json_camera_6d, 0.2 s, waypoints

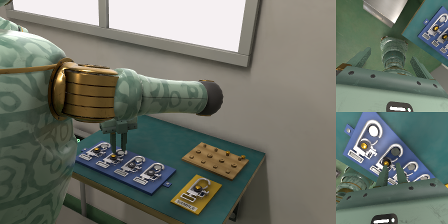R -162 118 1076, -6 90 43, 91 -13 40, 22. L -441 -16 986, -6 91 42, 98 14 -16, 110. Camera 629, 6 -90 -42
{"right": {"position": [-0.162, 0.118, 1.076], "rotation": [-0.420, -0.410, 0.810, 0.906, -0.133, 0.403], "gripper": 0.022}, "left": {"position": [-0.441, -0.016, 0.986], "rotation": [0.199, -0.403, 0.893, 0.978, 0.137, -0.157], "gripper": 0.110}}

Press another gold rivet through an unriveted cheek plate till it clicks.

{"right": {"position": [-0.115, 0.113, 1.082], "rotation": [-0.390, -0.414, 0.823, 0.919, -0.120, 0.375], "gripper": 0.023}, "left": {"position": [-0.441, -0.016, 0.987], "rotation": [0.199, -0.403, 0.893, 0.978, 0.137, -0.156], "gripper": 0.110}}
